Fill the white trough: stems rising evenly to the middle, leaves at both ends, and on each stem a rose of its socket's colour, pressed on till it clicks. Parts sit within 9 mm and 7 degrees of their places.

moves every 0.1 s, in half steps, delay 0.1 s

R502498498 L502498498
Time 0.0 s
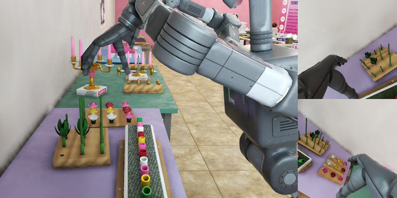C517 R498539574500600500401500490096t515488623i521606624m504606625r487607622l472604602e592518600 L472544461500600500599500510096t515512623i521394624m504394625r487393622l472396602e518516389

B500498499
B499492498
B497483497
B496474495
B495466492
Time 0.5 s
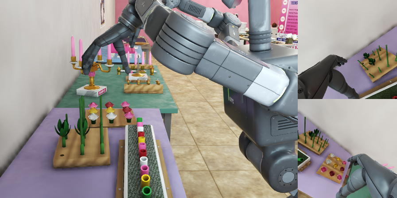C517 R499539578500600500400500490096t515488623i521606624m504606625r487607622l472604602e593518603 L472545466500600500600500510096t515512623i521394624m504394625r487393622l472396602e518516393

B494459491
B492453490
B492449489
B491445488
B491442487
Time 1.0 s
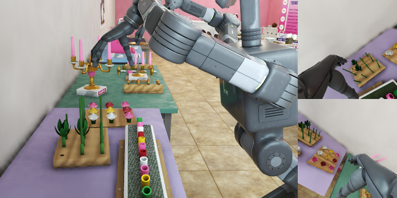C517 R505539608500600500400500494096t515488623i521606624m504606625r487607622l472604602e599518626 L474544496500600500600500506096t515512623i521394624m504394625r487393622l472396602e516516419

B491441487
B491441487
B490442487
B491443487
B492446488
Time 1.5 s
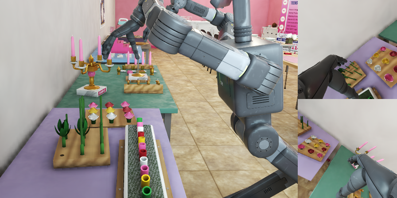C517 R514540644500600500400500499096t515488623i521606624m504606625r487607622l472604602e608518658 L477545535500600500600500501096t515512623i521394624m504394625r487393622l472396602e516516455

B492452490
B493457491
B495464492
B496471493
B496479495
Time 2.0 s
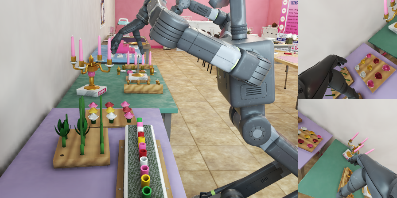C517 R522540671500600499400500503096t515488623i521606624m504606625r487607622l472604602e617517683 L481544563500600500600500497096t515512623i521394624m504394625r487393622l472396602e517516483

B498487497
hold
hold
B500500500
Le508482503
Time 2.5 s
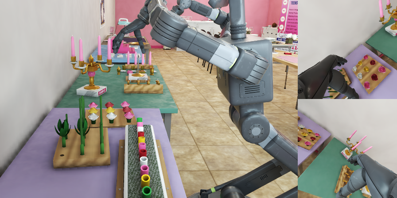C517 R523539676500600500400500504096t515488623i521606624m504606625r487607622l472604602e620517689 L482545568500600500600500497096t515512623i521394624m504394625r487393622l472396602e518516490

Le518462500
Le529446498
Le535440496
Le536442501
Le536446505
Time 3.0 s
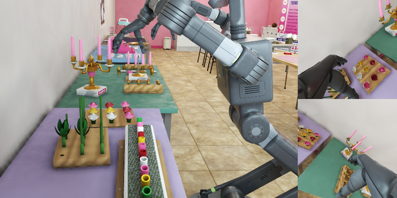C517 R523539677500600500400500504096t515488623i521606624m504606625r487607622l472604602e620518689 L482545569500600500600500497096t515512623i521394624m504394625r487393622l472396602e523506490

Le531456508
hold
hold
hold
hold
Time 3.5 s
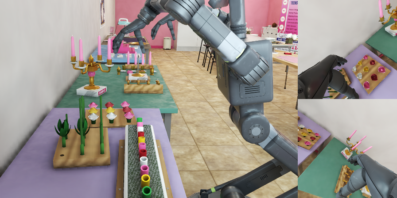C517 R523540677500600500400500504096t515488623i521606624m504606625r487607622l472604602e620518689 L482545569500600500600500497096t515512623i521394624m504394625r487393622l472396602e529497491

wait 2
Li498500500m500512501r500507501l500501501
Li496500500m500543488r500533498l502518507
Li495500500m501558464r502561474l505549500
Lm502541455r502553453l507561474
Li498500500m502517467r504527453l505541452
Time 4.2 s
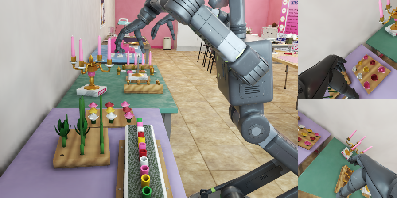C517 R523539677500600500400500504096t515488623i521606624m504606625r487607622l472604602e620518689 L482544569500600500600500497080t515512623i517394624m505439611r486433616l474421609e529497491

Lm501504487r502506474l503514463
Lm500502493r500501492l500500482
Lr500500495l500499494
R505494491500496500500 L499500490t500495501i500505501m500500497
R511488475500490500500 L492504471t500490502i500510502
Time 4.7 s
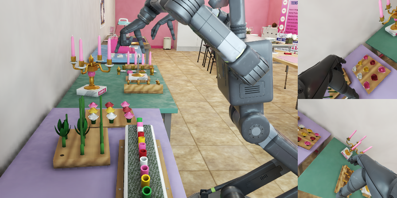C517 R523539677500600500400500504096t515488623i521606624m504606625r487607622l472604602e620518689 L482545569500600500600500497072t515512623i515394624m506457575r490460569l478462561e529497491

R517484464500480500500 L485508448t500488501i500512501
R517482460500472500500 L479512429500502502500t500489499i500513494e507514442
R517482462500468500500 L473514414t500490494i500511490e513516431
R515484466500466500500 L468514403500502502500t500489488i501511484e516524423
R514486468500464500500 L465516397502502502500t501489484i501511488e518532420
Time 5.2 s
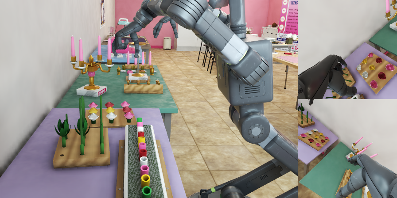C517 R527536669500600500401500484096t515488623i521606624m504606625r487607622l472604602e619520691 L478547554499600500600501496045t515495623i515415620m506456574r490460566l478461559e530501478

R514488470500464500500 L465516395501502504500t501490488i501511493e522536420
R514486472500466500500 L465512393499502504500t501488493i501509498e526536427
R514486472500466500500 L465512395499502504500t499494497i500503498m500500499e529536431
R514488472500464500500 L465512395499502504500t500500499i500501500m501500500e531538435
R514488472500466500500 L465510395499504504500t500499500i500501500m500500501e532536442
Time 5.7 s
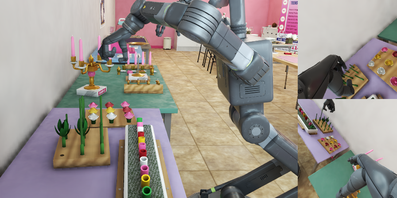C517 R531533660500600500413500450096t515488623i521606624m504606625r487607622l472604602e612526694 L467552524496600500600504494020t516478606i517430607m506456574r490460566l478461559e539512454

R514488472500466500500 L465512395499504504500e531538448
R514486470500466500500 L465512395501502504500t500497500i500501500e530536453
R515486466500466500500 L465514395501502504500t501494498i501506498m500500498r500499499l501500499e527536459
R517484464500466500500 L464512392t500499500i500500501m500500499r500499500l501500500e524530467
R517484462500468500500 L465518397499502504500t500497500i500503500m500500499r500500499
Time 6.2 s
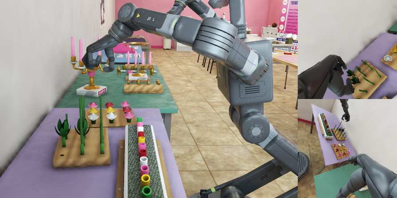C517 R534530653500600500431500427096t515488623i521606624m504606625r487607622l472604602e609525695 L458555499493600501599507491016t517475606i517432607m506456574r490460566l479461559e545520444

R517482462498474498500 L466522401499502504500t500502501i500497501m500500501r500500501
R516486470500484498500 L471526412i500498500
R508492485500494500500 L477534428500500502500
L486536454500500502500
L493534479
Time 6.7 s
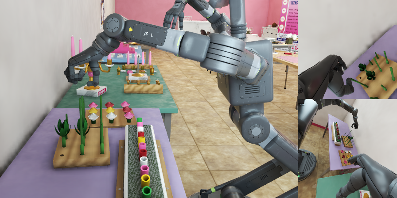C517 R538527645500600501447501415096t515488623i521606624m504606625r487607622l472604602e607520693 L450562474491600501599509490017t517475606i517431607m506457574r490460566l479461559e549528438

L499526494
hold
hold
hold
hold
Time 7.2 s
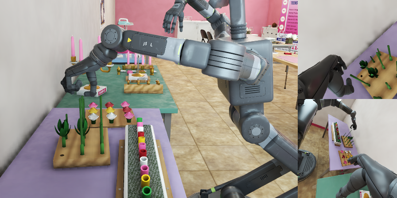C517 R538527645500600500447500415096t515488623i521606624m504606625r487607622l472604602e607520693 L449568471490600501599510490017t517476606i517431607m506457574r490460567l479461559e549531437

hold
R504498501
R504496499 L502496500
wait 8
L500514502t500496500i500504500e502498500
L499530504t500495500i500505500
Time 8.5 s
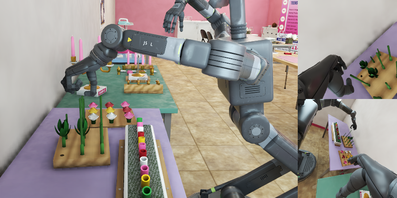C517 R538527645500600500447500415096t515488623i521606624m504606625r487607622l472604602e607520693 L449568471490600501599510490017t517475606i517431607m506457574r490460567l479461559e550530437

L499534504i500505500
L500528500i501505500
R502498500 L502516500t501498500i501505500
Li501505500
Lt500497500i500505500
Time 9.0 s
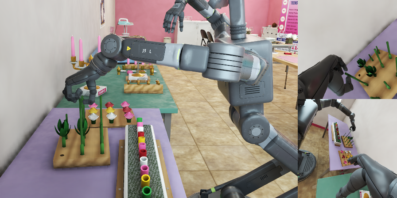C517 R538527645500600500447500415096t515488623i521606624m504606625r487607622l472604602e607520693 L449575472491600501599510490008t517470606i518438608m506457574r490460567l479461559e549532437

Lt500497500i500505500
Lt500496500i501505500
Lt500496500i501505500
Lt500496500i501505500
Lt500501499i500500499
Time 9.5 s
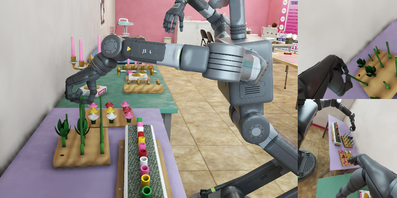C517 R538527645500600500447500415096t515488623i521606624m504606625r487607622l472604602e607520693 L449575472490600501599510490000t518465607i519446608m506457574r490460567l479461559e549532437

Lt500499498i500502498m500500498r500500498l500500499
L500496498t500498498m500500497r500500497l500500497
L500480498t500497499i500503499m500500497
L502462500t500497499i500503499m500500497r500500497l501500497
L504446501i501504499m500500497r500500497
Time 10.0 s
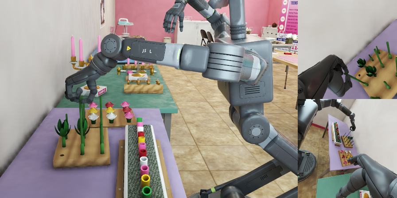C517 R538527645500600500447500415096t515488623i521606624m504606625r487607622l472604602e607520693 L448572472490600501599510490000t517465606i519447608m506456571r490460564l479461557e549531437

L507440495t501496499m500500497r500500497l500499498
L520436484m500500497r500500497l500499498
L538440473m500500497e534486484
L559440463i500504498r499499498l500499499
L576440459
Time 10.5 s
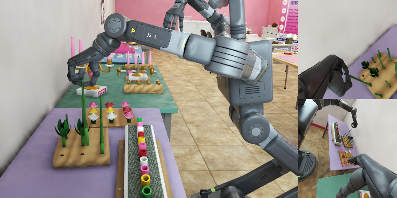C517 R538527646500600500447500415096t515488623i521606624m504606625r487607622l472604602e607520693 L453559469490600501599510490000t518465606i520447608m506456567r491460560l479460554e553528436

L587446463t500496498m500499499l500499499
L591450469500502500500i501504497m500499499r500499499
L595454480
L598460489
L597470498
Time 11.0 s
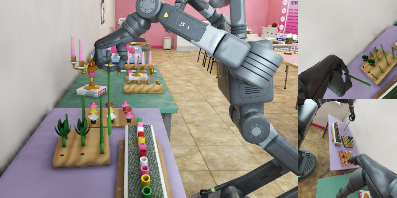C517 R538527645500600500447500415096t515488623i521606624m504606625r487607622l472604602e607520693 L475545460489599501599511489000t518465606i519447608m506455565r490458558l478459553e569533428

L590480506
L573494511
L553510513
L529528510
L511540506r500499499
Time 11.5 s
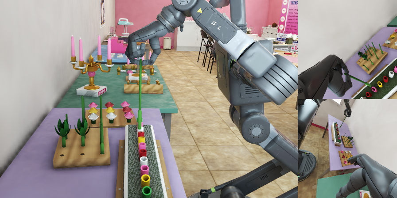C517 R538526645500600500447500415096t515488623i521606624m504606625r487607622l472604602e607520693 L497541462489599501599511489000t518465606i519447608m506455565r490458558l479459552e580540425

L502542502t500498499i500503498m500500501r500499500l500500501
L500536500r500500501
L500520500m500501502r500501502l500501502
hold
hold
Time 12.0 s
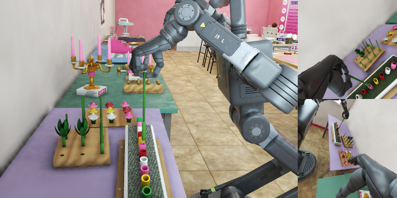C517 R538527645500600500447500415096t515488623i521606624m504606625r487607622l472604602e607520693 L498551462490599501599510489000t518465606i519447608m506456566r490458559l478459554e585545424

hold
hold
L498500500
hold
L498500500
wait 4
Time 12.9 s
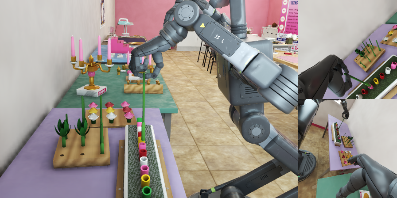C517 R538527645500600500447500415096t515488623i521606624m504606625r487607622l472604602e607520693 L498551462490599501599510489000t518465606i519447608m506456567r490459560l478460554e584545424

Lt500497499l501500500
hold
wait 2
L498500498
L497500496
L497502494
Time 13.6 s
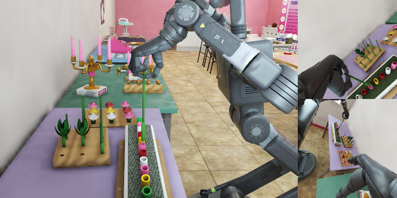C517 R538527645500600500447500415096t515488623i521606624m504606625r487607622l472604602e607520693 L498551462490599501599510489000t517465606i519447608m506456567r490459560l479460554e584545424

L497502494
L497502496
L498502500
L500504502
L500506502
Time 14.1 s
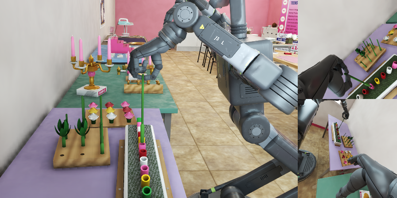C517 R538527645500600500447500415096t515488623i521606624m504606625r487607622l472604602e607520693 L497552461490599501599510489000t517465606i519447608m506456567r490459560l479460554e585545424

L500506500
L500506500
L500506500
L500508500
L500510502
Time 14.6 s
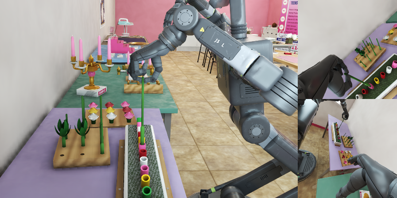C517 R538527645500600500447500415096t515488623i521606624m504606625r487607622l472604602e607520693 L497554461490599501599510489000t517465606i519447608m506456567r490459560l479460554e586546424

L499510504498500500500
L501510506496500501500
L501510506
L501510506498500502500
L501508506
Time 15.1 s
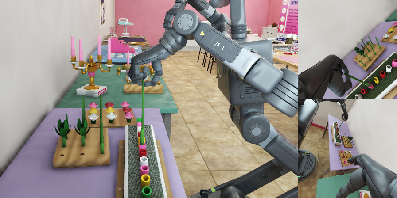C517 R538527645500600500447500415096t515488623i521606624m504606625r487607622l472604602e607520693 L498557462489599499599511489000t517465606i519447608m506456567r490459560l479460554e586547424

L501508504498500500500
L500510502
L498510500
L500510500
L500508500
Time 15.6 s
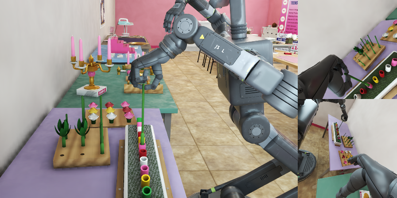C517 R538527645500600500447500415096t515488623i521606624m504606625r487607622l472604602e607520693 L498560462489599498599511488000t517465606i519447608m506456567r490459560l479460554e587548424

hold
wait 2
Lt500499499i500502499
Lt500501500i500499500
hold
Lt500502500i500498500
